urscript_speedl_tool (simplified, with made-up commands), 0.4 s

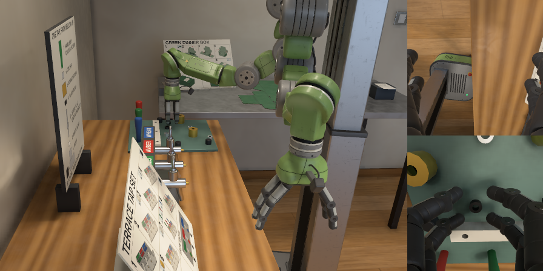R -109 595 1566, 0 100 0, 15 0 -99, 27, tips 18 -21 147, 18 21 147, -18 22 147, -18 -22 147. L 203 460 673, 0 100 0, -100 0 -7, 126, tips 18 74 147, 18 -74 147, -18 -74 147, -18 74 147. Base. Camera 648, 2 39 92, 100 -4 0

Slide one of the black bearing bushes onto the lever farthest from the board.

right: speedl(in_tool([0.001, -0.001, 0.045, 0.00, 0.00, 0.00]), a=5)
right: rq_move(202)
right: set_thumb([0.000, 0.000, 0.000])
right: set_index([0.000, 0.000, 0.000])
right: set_middle([0.000, 0.000, 0.000])
right: set_ring([0.000, 0.000, 0.000])
left: speedl(in_tool([0.000, 0.000, 0.000, 0.00, 0.00, 0.00]), a=5)
left: rq_move(0)
left: set_thumb([0.000, 0.000, 0.000])
left: set_index([0.000, 0.000, 0.000])
left: set_middle([0.000, 0.000, 0.000])
left: set_ring([0.000, 0.000, 0.000])
set_base([0.000, 0.000, 0.000])
